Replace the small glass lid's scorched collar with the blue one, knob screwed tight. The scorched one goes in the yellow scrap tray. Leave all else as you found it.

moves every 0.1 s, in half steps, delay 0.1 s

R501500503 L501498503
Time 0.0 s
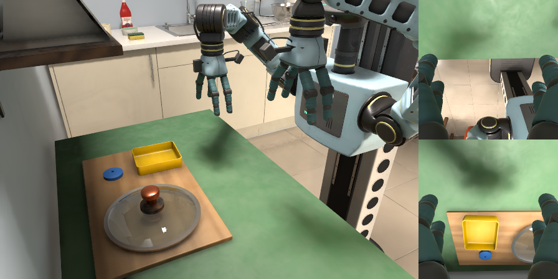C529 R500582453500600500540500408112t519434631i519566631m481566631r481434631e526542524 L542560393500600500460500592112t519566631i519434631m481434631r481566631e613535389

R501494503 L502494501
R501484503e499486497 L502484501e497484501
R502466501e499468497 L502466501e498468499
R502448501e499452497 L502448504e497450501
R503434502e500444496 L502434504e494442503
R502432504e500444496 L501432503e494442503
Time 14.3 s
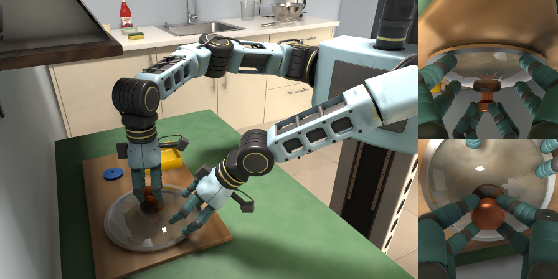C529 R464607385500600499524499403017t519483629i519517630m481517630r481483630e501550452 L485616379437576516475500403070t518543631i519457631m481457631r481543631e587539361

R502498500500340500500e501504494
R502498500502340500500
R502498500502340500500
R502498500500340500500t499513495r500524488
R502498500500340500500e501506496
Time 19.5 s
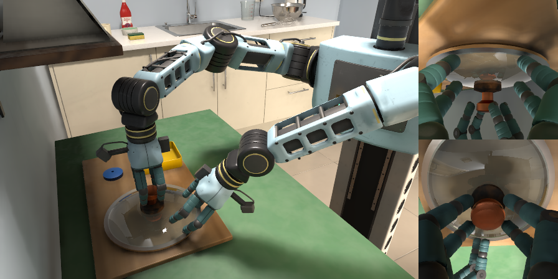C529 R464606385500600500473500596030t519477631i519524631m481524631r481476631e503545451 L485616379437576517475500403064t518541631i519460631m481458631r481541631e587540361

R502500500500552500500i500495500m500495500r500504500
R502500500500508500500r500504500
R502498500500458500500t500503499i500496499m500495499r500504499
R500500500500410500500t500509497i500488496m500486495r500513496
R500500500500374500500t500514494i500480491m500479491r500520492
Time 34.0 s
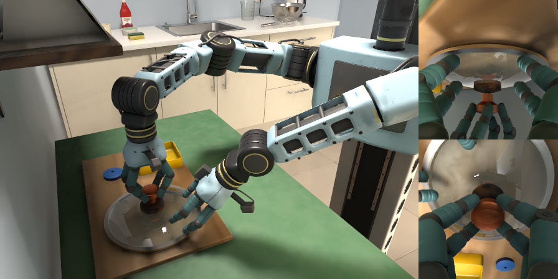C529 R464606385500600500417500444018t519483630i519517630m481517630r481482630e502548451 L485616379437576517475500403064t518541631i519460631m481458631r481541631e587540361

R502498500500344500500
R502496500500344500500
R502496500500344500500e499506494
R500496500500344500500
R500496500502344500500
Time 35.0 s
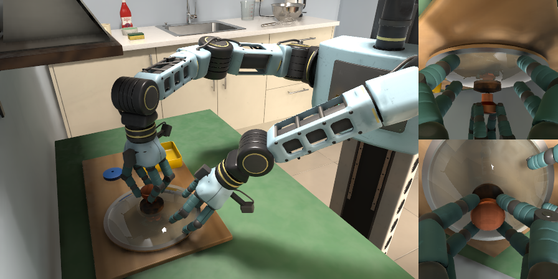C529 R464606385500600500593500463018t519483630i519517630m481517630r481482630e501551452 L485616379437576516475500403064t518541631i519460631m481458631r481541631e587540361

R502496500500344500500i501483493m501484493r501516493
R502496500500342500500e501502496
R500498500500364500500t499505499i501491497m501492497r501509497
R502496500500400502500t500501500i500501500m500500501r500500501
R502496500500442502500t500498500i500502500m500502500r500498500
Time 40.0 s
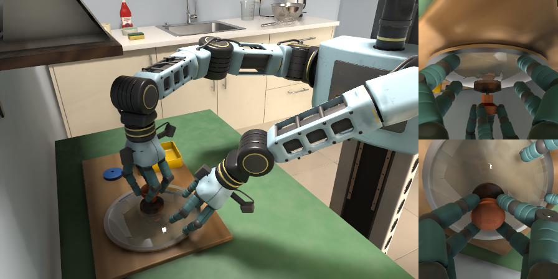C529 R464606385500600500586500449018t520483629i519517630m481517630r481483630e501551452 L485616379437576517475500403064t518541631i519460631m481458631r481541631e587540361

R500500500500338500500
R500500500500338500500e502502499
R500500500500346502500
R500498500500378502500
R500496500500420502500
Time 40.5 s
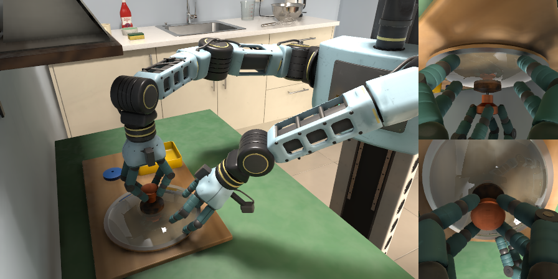C529 R464605385500600500583500555018t520483629i519517630m481517630r481483630e501552451 L485616379437576517475500403064t518541631i519460631m481458631r481541631e587540361

R500492500500458500500
R502488500
R502486500t499508498i501483493m501485494r501515494
R502486500
Rt499508497i501483493m501485494r501515494
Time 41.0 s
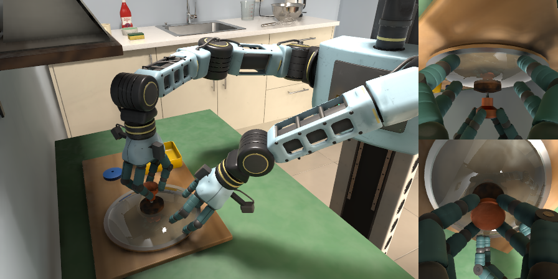C529 R464604385500600500558500581018t519483629i519517630m481517630r481483630e501551452 L485616379437576517475500403064t518541631i519460631m481458631r481541631e587540361

Ri501484493m501485494
hold
hold
R509498515500514500500
R516498535500532500500
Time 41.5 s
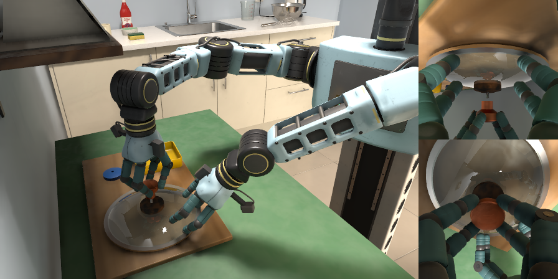C529 R464603385500600500558500581019t519482630i519517630m481517630r481482630e501551452 L485616379437576516475500403064t518541631i519460631m481458631r481541631e587540361

R529498565500556500500
R542498590500576500500t499511496i501482492m501483493r501518493e472482613
R550498607500590500500t499512495i501479490m501481491r501521491e479482629
R554496614500598498500t499514495i501477489m501478490r501523490e489486631
R553500610501602496500t500515494i501475488m501477489r501524489e497496621
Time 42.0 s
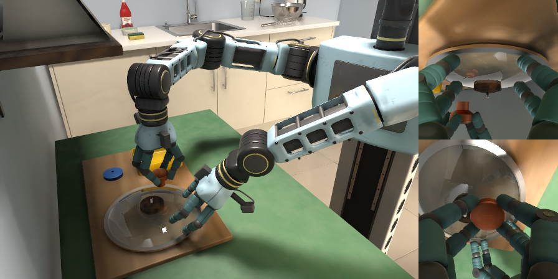C529 R470602397499600500584501554018t519482630i519517630m481517630r481483630e496548469 L485616379437576517475500403064t518541631i519460631m481458631r481541631e587540361

R549508603501600496500i501476488m501477489r501524488e504502608
R540534580503576497500i501476488m501477489r501524489e505516581
R529562559502548499500e504526561
R517574533e501524531
R508570516t499512496i501479490m501480491r501521491e499522514
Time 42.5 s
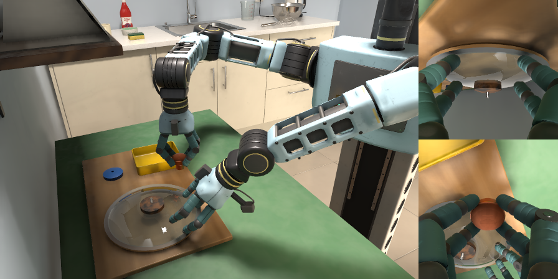C529 R479606416499600500600501498018t519483629i519517630m481516630r481483630e496549490 L485616379437576517475500403064t518541631i519460631m481458631r481541631e587540361

R505554505t499510497i501482492m501484493r501517493
R502540500500502498500t499508497i501485494m501486494r501514494
R502524500t500503499i500495498m500495498r500505498
Rt500499500i500501500m500501500r500499500
Rt500497500i500503500m500503500r500497500
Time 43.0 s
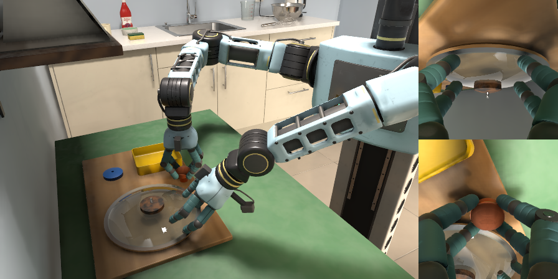C529 R480617418500600501600500494019t519482630i519517630m481517630r481482630e496553492 L485616379437576517475500403064t518541631i519460631m481458631r481541631e587540361

Rt500496500i500505500m500505500r500496500
Rt500492501i500508501m500509501r500492501
Rt500492501i500509501m500510501r500492501
Rt499495501i500506501m500506501r500495501
Ri500503500
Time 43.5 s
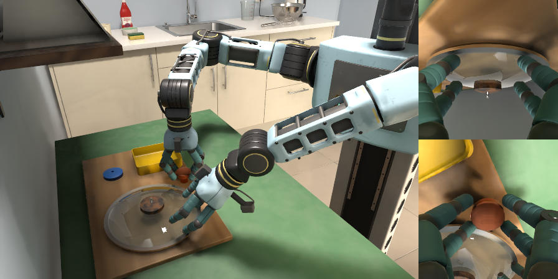C529 R480618418500600500600500494035t519474631i519525631m481525631r481475631e496553492 L485616379437576516475500403064t518541631i519460631m481458631r481541631e587540361

hold
hold
R500482498t500499500i500501500m500501500r500498500
R499462498t500494500i500506500m500506500r500494500
R496440491500502500500
R492432482500510500500
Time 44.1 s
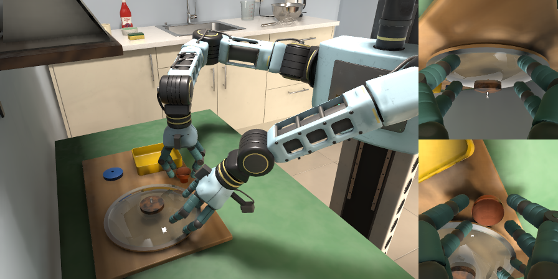C529 R479614418500600500600500494045t518469631i519530631m481530631r481470631e496553492 L485616379437576516475500403064t518541631i519460631m481458631r481541631e587540361

R488444466500536500500
R480466454500566500500e498476450
R474484440500588500500
R470494431500598500500
R467500426500602500500
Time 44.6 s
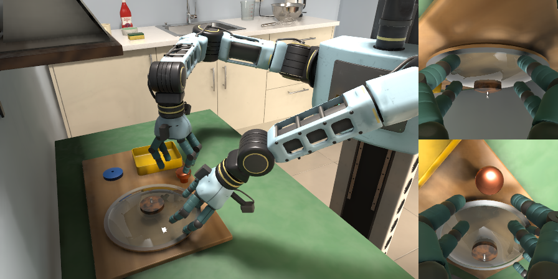C529 R476606410501600500591499459051t518466631i519533631m481533631r481467631e496548485 L485616379437576516475500403064t518541631i519460631m481458631r481541631e587540361

R467500424500604502500
R466500422500604502500
R468500422500604502500e513500404
R467502424500602502500e519500404
R468502428500596502500
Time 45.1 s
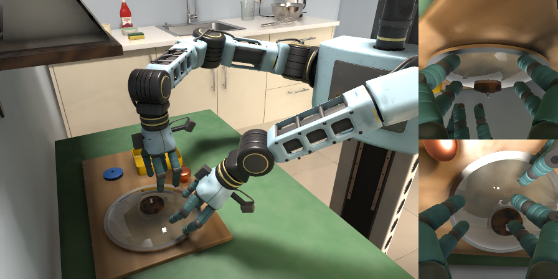C529 R469606395501600500542500409051t518466631i519533631m481533631r481467631e497548467 L485616379437576516475500403064t518541631i519460631m481458631r481541631e587540361

R474500440500580502500
R480500454500562502500
R489500470500538502500
hold
hold
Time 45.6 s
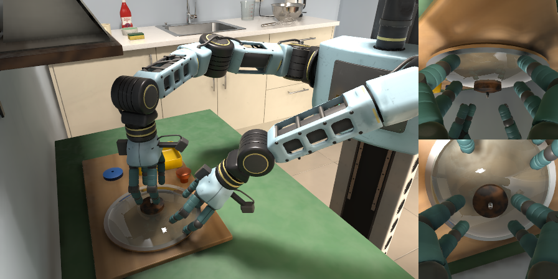C529 R465606385501600500495500400051t518466631i519533631m481533631r481467631e501549452 L485616379437576516475500403064t518541631i519460631m481458631r481541631e587540361

L502516500
hold
hold
R500514500
R500528500
R500540500
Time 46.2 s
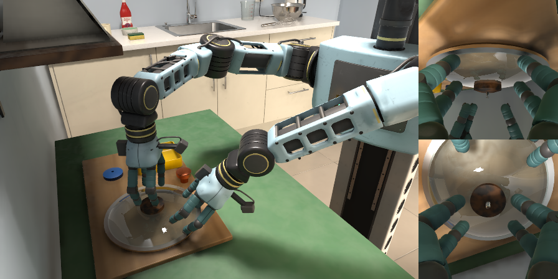C529 R464606384500600500494500400051t518466631i519533631m481533631r481467631e502550451 L485616379437576516475500403064t518541631i519460631m481458631r481541631e587540361

R500542500
R500538500
R500532500
R502522500
hold
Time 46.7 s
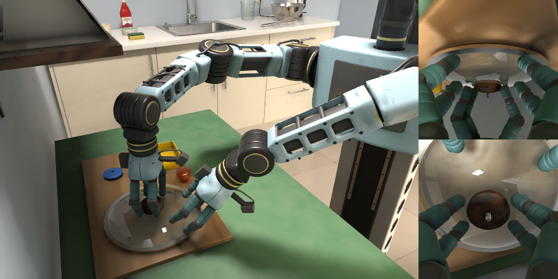C529 R464614384501600500494500400051t518466631i519533631m481533631r481467631e501553451 L485616379437576516475500403064t518541631i519460631m481458631r481541631e587540361

hold
Rt500505500i500495500m500495500r500505500
hold
R500504500t500505500
Rt500505500i500495500m500495500r500505500
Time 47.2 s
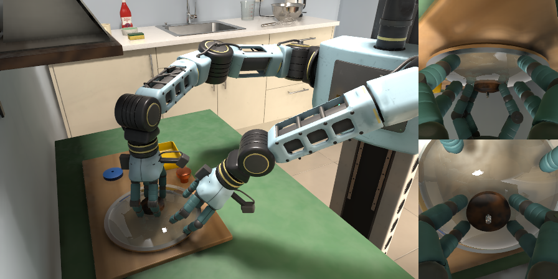C529 R464614384500600500494500400044t518470631i519530631m481531631r481469631e501554451 L485616379437576516475500403064t518541631i519460631m481458631r481541631e587540361

Rt500505500m500495500r500505500
Rt500505500i500496500m500495500r500505500
Rt501500500i500496500m500495500r500505500
Rt500504499i500493499m500493499r500506499
Rt500510497i500486496m500485496r500514496
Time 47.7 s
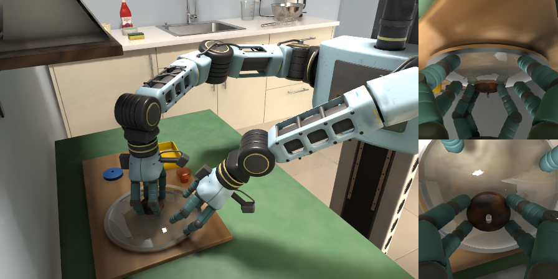C529 R464614384500600500494500400039t519472631i519528631m481529631r481472631e501554451 L485616379437576516475500403064t518541631i519460631m481458631r481541631e587540361

Rt500514496i500480494m500479494r500520494
R500506500500500500500
Ri500482495
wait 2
R500490500
R500474500
R500456500
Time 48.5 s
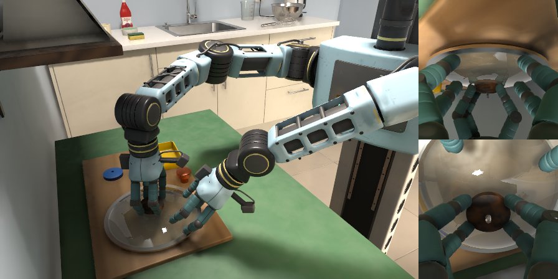C529 R464614384500600500494500400035t519474630i519525630m481527631r481474630e501554451 L485616379437576517475500403064t518541631i519460631m481458631r481541631e587540361

R500444502500502500500e507472498
R500448510500506500500
R498456524500514500500 L502514500
R495470554500538500500
R491484588500562500500
